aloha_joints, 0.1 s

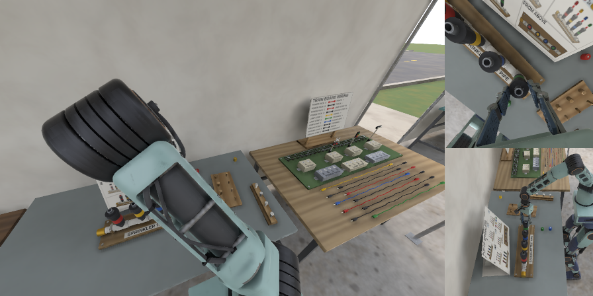R joints -53 36 -41 109 32 47 115, 462 169 160, 0 1 -100, 86 -50 0, 47. Torso joints 406. Base. Camera 1 105 754, 74 -27 -62, -34 -94 0
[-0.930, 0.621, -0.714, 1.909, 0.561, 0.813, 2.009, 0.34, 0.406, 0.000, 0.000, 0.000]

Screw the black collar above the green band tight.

[-1.002, 0.667, -0.818, 1.907, 0.657, 0.852, 2.380, 0.26, 0.406, 0.000, 0.000, 0.000]
